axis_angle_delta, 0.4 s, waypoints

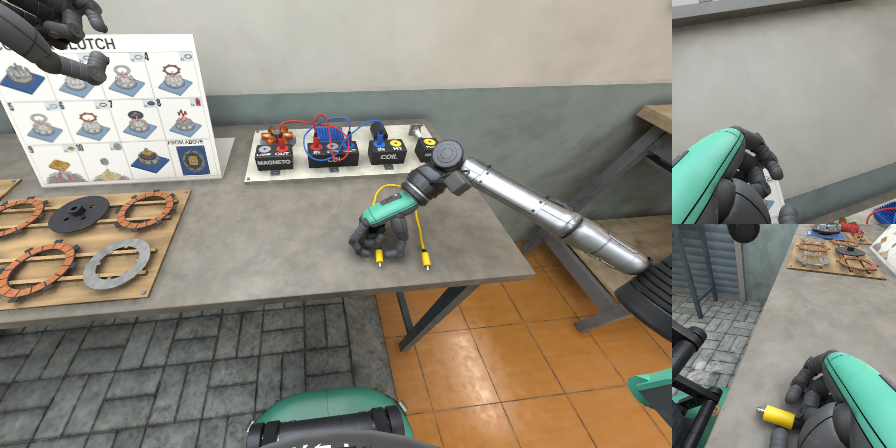R 383 -120 -3, -52 9 -85, 17 99 0, 14, tips 18 27 106, 17 68 107, 6 43 75, -10 40 66, -21 39 60. L 525 229 310, 55 -51 -66, -78 -2 -63, 14, tips 17 -26 106, 17 -67 108, 7 -43 74, -10 -40 66, -21 -39 59. Base. Head -6 42. Camera 147 -9 405, 63 -8 -77, -10 -99 2

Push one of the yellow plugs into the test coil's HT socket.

right position: 0.0 -0.2 -0.1; gripper: 0.9; thumb: 0.0 0.4 0.0; index: 0.1 -0.5 0.0; middle: 0.0 0.0 0.0; ring: 0.0 -0.1 0.0; little: 0.1 0.0 0.0
left position: 0.0 0.0 0.0; gripper: 1.4; thumb: 0.0 0.0 0.0; index: 0.0 -0.1 0.0; middle: 0.0 0.0 0.0; ring: 0.0 0.0 0.0; little: 0.0 0.0 0.0
base: 0.0 0.0 0.0
